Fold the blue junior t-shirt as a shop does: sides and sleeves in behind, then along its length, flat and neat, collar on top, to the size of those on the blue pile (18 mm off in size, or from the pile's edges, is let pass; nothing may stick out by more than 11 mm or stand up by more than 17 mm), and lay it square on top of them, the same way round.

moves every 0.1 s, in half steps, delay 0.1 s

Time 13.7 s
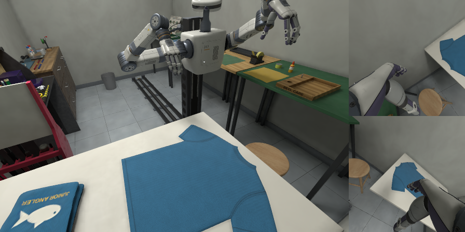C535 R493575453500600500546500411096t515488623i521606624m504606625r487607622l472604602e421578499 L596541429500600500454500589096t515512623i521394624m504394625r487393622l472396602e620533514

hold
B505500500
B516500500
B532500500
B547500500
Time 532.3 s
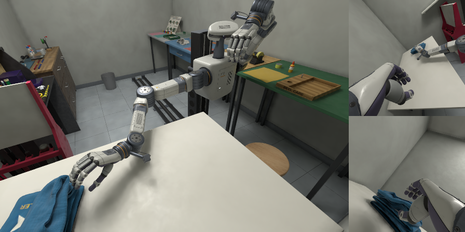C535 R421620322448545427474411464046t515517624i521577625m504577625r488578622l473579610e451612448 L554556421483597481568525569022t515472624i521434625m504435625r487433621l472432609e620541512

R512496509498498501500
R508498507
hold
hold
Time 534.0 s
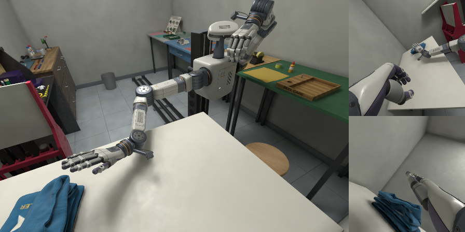C535 R423619324449544426475410464030t558603574i527644597m504653602r483643600l460623585e450612451 L554556421483597481568525569022t515472624i521434625m504435625r487433621l472432609e620541512

R522490495494486501500
R534486495494478501500
R544484494493472499500
R554484495493466499500r499503497
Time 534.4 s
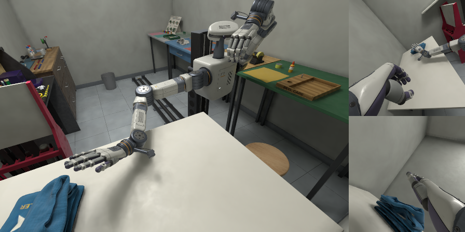C535 R427617323454541421478409465030t556604574i527644597m504653602r483642601l460623585e449612452 L554556421483597481568525569022t515472624i521434625m504435625r487433621l472432609e620541512

R564488496493460499500
R572492501497456499500r499503496
R579500506502454499500r500502497
R581508514509454500500r500500499
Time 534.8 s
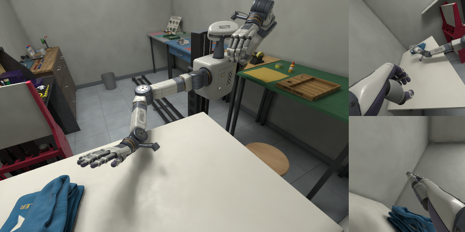C535 R440615322475538411487407464030t556604574i527644597m504653602r482645598l460623585e448613455 L554556421483597481568525569022t515472624i521434625m504435625r487433621l472432609e620541512

R582520523515452498500r500499500e487502530
R577532531522456499500r500499501e486498533
R569544537531460499500e487498535
R556554542537468500500e489502534
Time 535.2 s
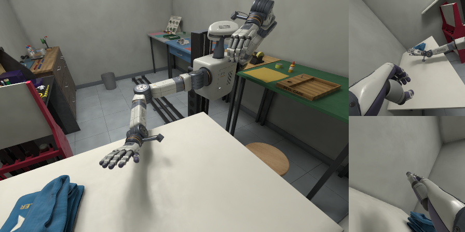C535 R456618326502546411498411454030t556604574i527644597m504653602r482645597l460623585e445613460 L554556421483597481568525569022t515472624i521434625m504435625r487433621l472432609e620541512

R538560548541478500500e487504535
R519566551542490502500e485504536
R502562554543500503500e489502534
R484558553541510504500e489502538
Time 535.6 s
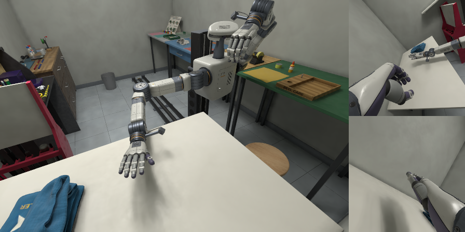C535 R464630335515566427507425434030t556604574i527644597m504653602r482645597l460623585e443613467 L554556421483597481568525569022t515472624i521434625m504435625r487433621l472432609e620541512

R465550552538522506500e491500533
R451540548532530508500e492502534
R438528546525538509500e492498532
R430514543516542507500e493496529
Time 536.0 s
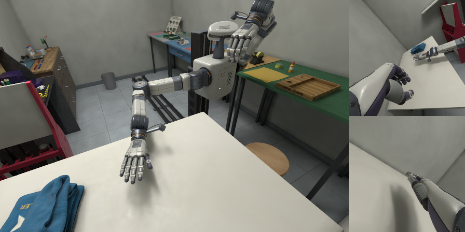C535 R458640345505583444501444417030t556604574i527644597m504653602r482645597l460623585e441614473 L554556421483597481568525569022t515472624i521434625m504435625r487433621l472432609e620541512

R428500540509544509500e494500531
R429488537502544508500e495500528
R433480535495542507500e497500523
R438476532490538508500e497498523
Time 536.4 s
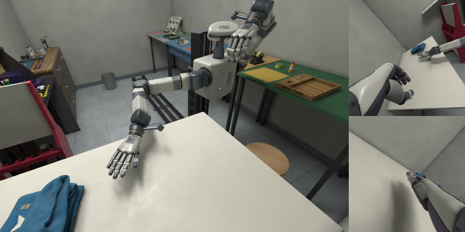C535 R445641353486586452480450416030t556604574i527644597m504653602r482645597l460623585e440614479 L554556421483597481568525569022t515472624i521434625m504435625r487433621l472432609e620541512

R447472527488534507500e497498523
R454470524488530507500e498500517
R463474520490524506500e499498510
R474478515490518503500e499500510
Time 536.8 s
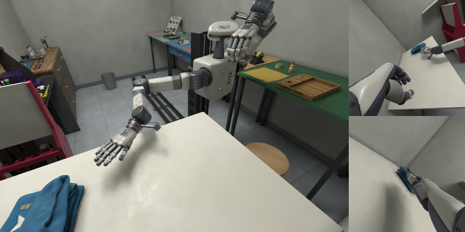C535 R433636359471582450464443426030t556604574i527644597m504653602r482645597l460623585e440614483 L554556421483597481568525569022t515472624i521434625m504435625r487433621l472432609e620541512

R484486511492512502500e499500510
R491492505
hold
hold
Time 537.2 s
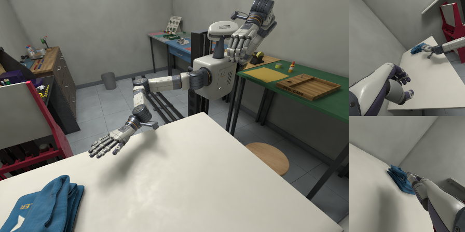C535 R429633361465579449459438433030t556604574i527644597m504653602r482645597l460623585e439614484 L554556421483597481568525569022t515472624i521434625m504435625r487433621l472432609e620541512

hold
R498504497503500501500
R496510493
R494514490503500498500
